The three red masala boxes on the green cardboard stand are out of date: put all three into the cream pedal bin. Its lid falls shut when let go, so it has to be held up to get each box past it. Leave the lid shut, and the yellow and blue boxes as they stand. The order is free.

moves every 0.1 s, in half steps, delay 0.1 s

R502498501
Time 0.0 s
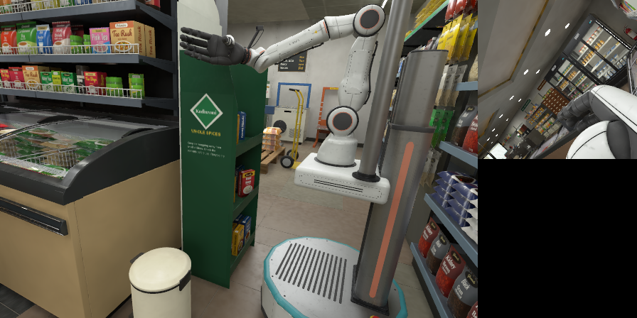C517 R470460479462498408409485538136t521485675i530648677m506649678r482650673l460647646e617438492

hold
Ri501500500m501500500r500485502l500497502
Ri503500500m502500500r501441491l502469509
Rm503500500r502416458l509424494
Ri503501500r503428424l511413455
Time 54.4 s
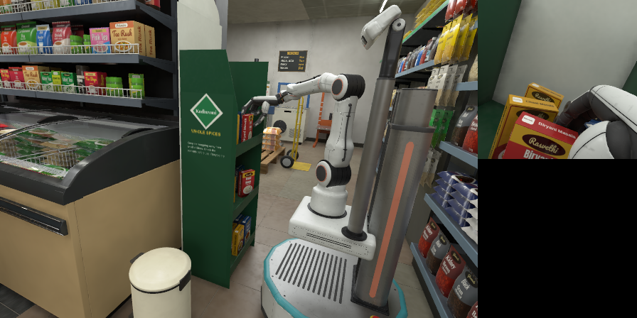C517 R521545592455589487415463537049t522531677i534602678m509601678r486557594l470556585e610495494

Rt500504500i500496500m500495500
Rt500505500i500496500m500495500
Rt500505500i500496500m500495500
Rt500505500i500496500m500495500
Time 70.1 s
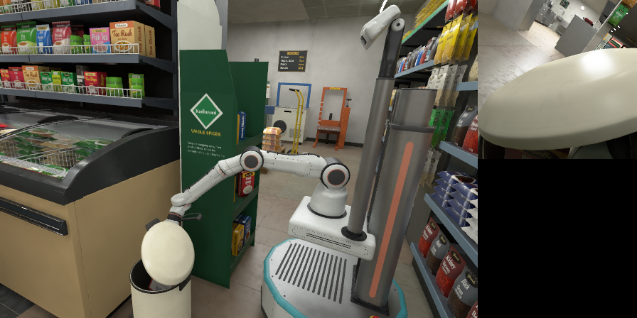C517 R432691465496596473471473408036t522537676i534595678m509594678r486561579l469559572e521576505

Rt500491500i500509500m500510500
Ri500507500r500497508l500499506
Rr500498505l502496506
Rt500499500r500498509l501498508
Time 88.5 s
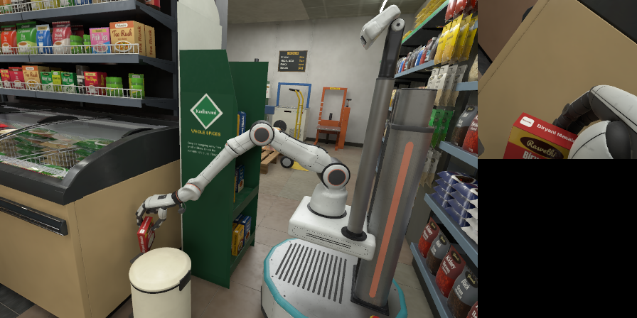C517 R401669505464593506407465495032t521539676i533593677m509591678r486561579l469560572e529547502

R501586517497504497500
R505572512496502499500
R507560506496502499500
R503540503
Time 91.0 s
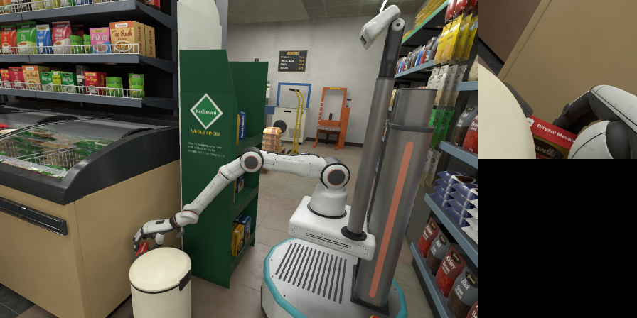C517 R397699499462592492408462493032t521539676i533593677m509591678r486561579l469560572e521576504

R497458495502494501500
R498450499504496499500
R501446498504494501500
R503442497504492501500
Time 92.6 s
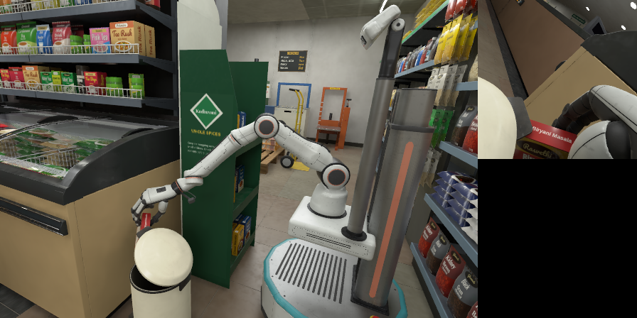C517 R406651489460592497418463455031t521540676i533593677m509591678r486561579l469560572e534538502

R542460470498482493500
R542468470496482493500
R540476470494484492500
R531486478494488492500
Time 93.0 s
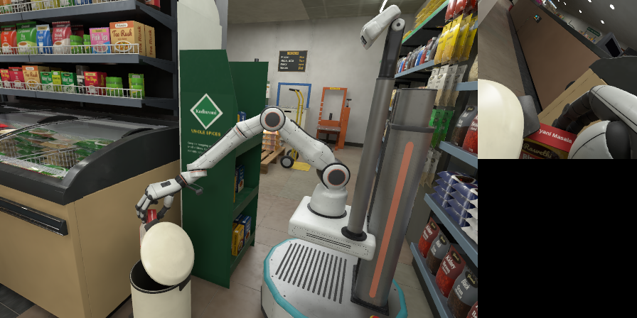C517 R414643482464593491424465445031t521540676i533593677m509591678r486561579l469560572e540530502

R521490483494492492500
R513494491
R505496497498498499500
R502498501
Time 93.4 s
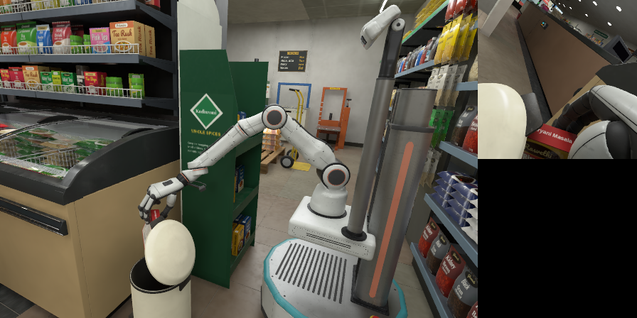C517 R418642478469594487425467442031t521540676i533593677m509591678r486561579l469560572e541527502

hold
hold
R502500494499496498500
R501504488495494495500
R504508480492490491500
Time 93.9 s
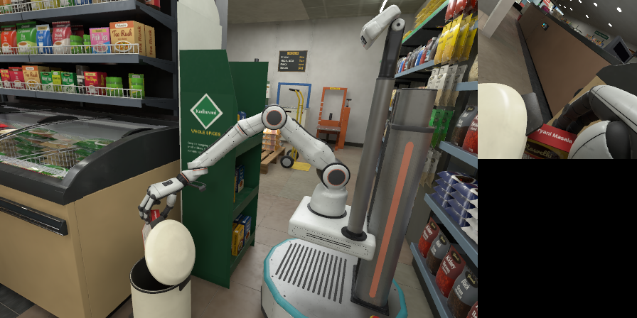C517 R418642478469594486426467441031t521540676i533593677m509591678r486561579l469560572e541528502

R503512474490488491500
R505520468491486489500
R507526467489484487500
R509534469488482484500t504526492m499487494
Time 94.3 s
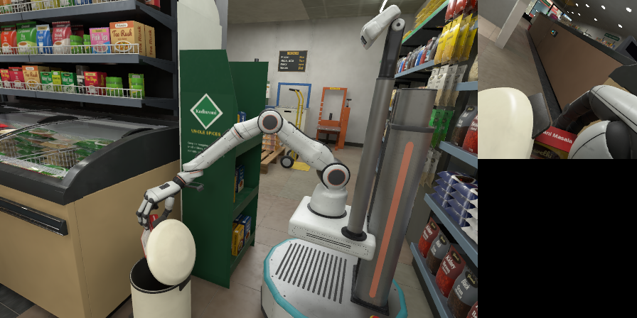C517 R419646472478595478429469437031t521540676i533593677m509591678r486561579l469560572e537534502

R510542474488482482500
R514550479490484483500
R517556484492482485500
R522560490493480490500
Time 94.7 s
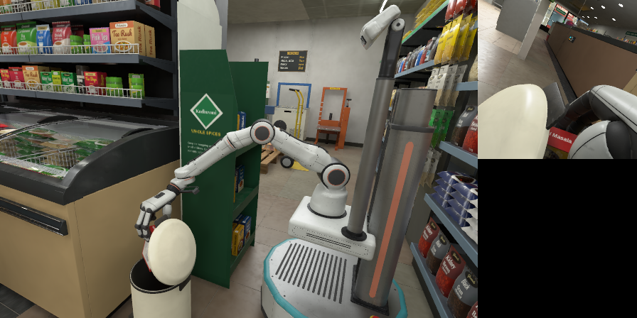C517 R422655465494595469434473430031t522539676i533593677m508590677r486561579l469560572e530546503

R524564495493478494500
R522564496496478501500
R521566498496476505500
R521560498497478510500t502527492i499489497m500488495
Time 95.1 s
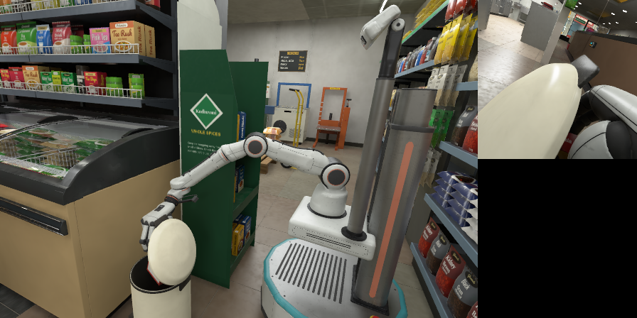C517 R428670463504594466445474421031t522539676i533593677m508590677r486561579l469560572e524561504

R521554498499478512500
R520548497500480515500
R516546496502482515500
R510538495502484515500
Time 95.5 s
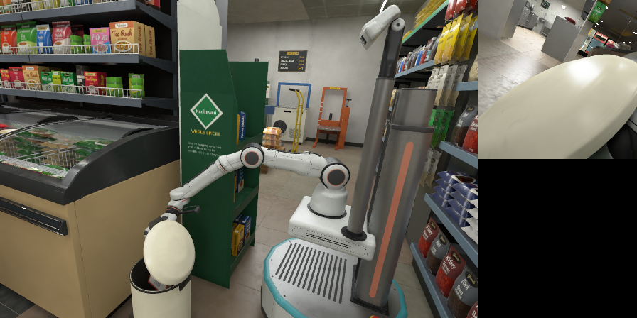C517 R432682463502594465461469413031t522539676i534593677m509590677r486561579l469560572e522573505

R504532495502488515500
R499522498501492513500
R499514498500494508500
hold
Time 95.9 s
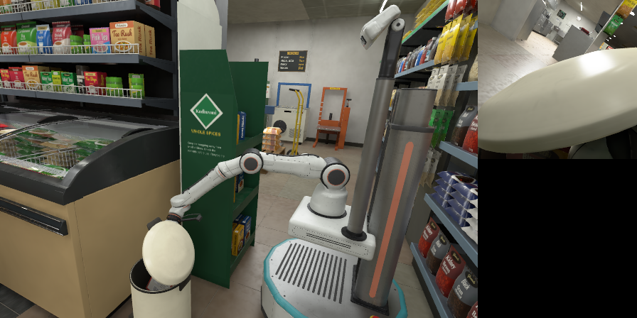C517 R432690462496594466473467410031t522539676i534593677m509590677r486561579l469560572e521579505

hold
R502496501502500501500
Rt501526492
hold
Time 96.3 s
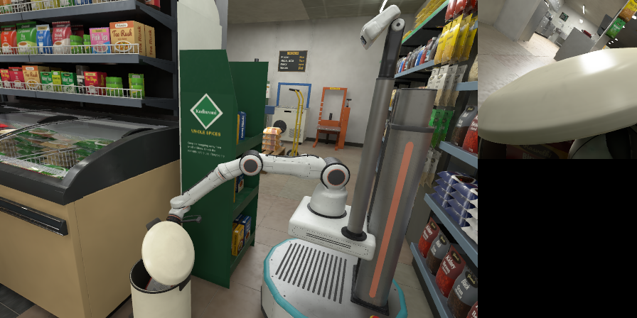C517 R432691462495594467475466409031t522539676i534593677m509590677r486561579l469560572e521580505

R500498500t501520495i499492498m499491497
Rt501507498i500497499m500497499
Rt501500500i500501500m500501500
Rt500499500i500501500
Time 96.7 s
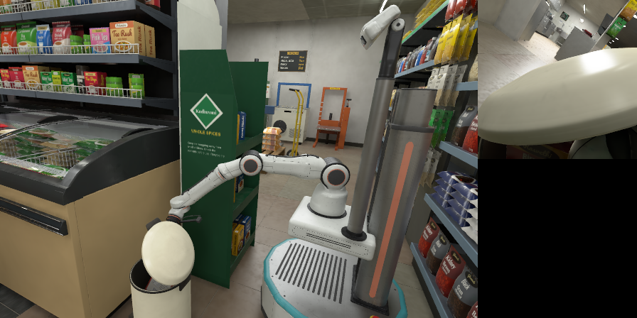C517 R432691462495594467475467409031t522539676i534593677m508591678r486561579l469560572e521580505

Rt500499500i500502500m500501500
Rt500498500i500502500m500502500
Rt500495500i500506500m500507500r500499502l500499502
Rt500491500i500510501m500512500
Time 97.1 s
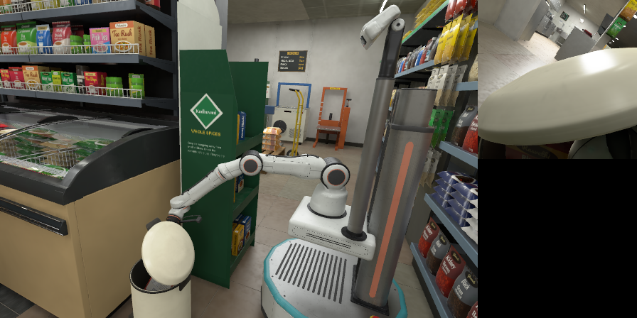C517 R432691462495594467475467409037t522536677i534595677m509593678r486561579l469560572e521580505

Rt499493500i500508500m500510500r500497509l500498506
Ri500504500r500498506l501497509
Rm500501500
Rr500498505l501500504
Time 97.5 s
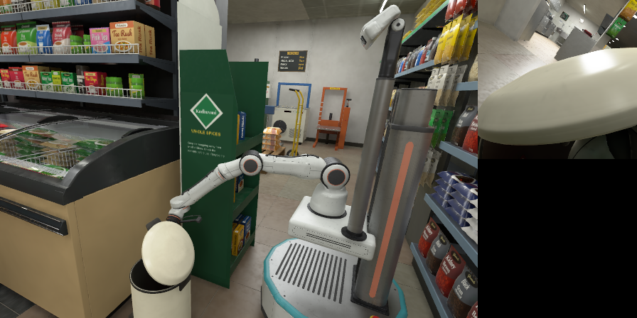C517 R432691462495594467475467409055t521528677i534604678m509604678r486558586l469557578e521580505

Rt500501500l501500502
Rt500501500l501500502
Rr500500502
Rr500501502l501500502
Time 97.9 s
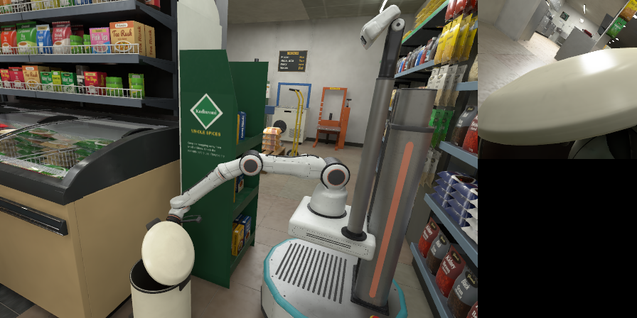C517 R432691462495594467475467409054t521529677i534604678m509604678r486556591l469556583e521580505

hold
Rr500501502
hold
hold
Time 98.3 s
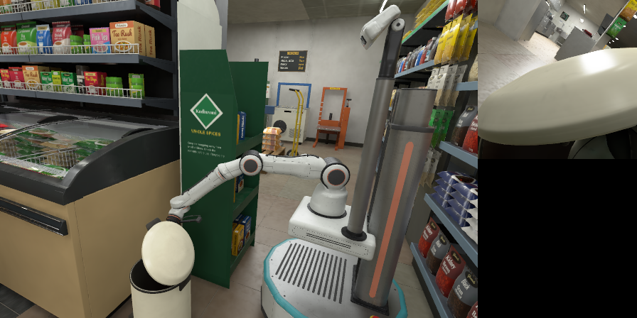C517 R432691462495594467475467409054t521529677i534604678m509604678r486557593l470556585e521580505

hold
hold
hold
hold
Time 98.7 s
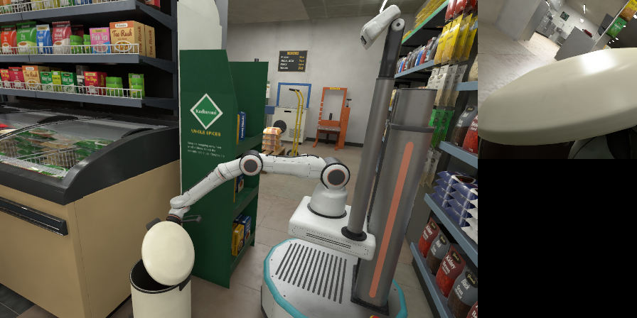C517 R432691462495594467475467409054t521529677i534604678m509604678r486557594l470556585e521580505

hold
hold
hold
hold
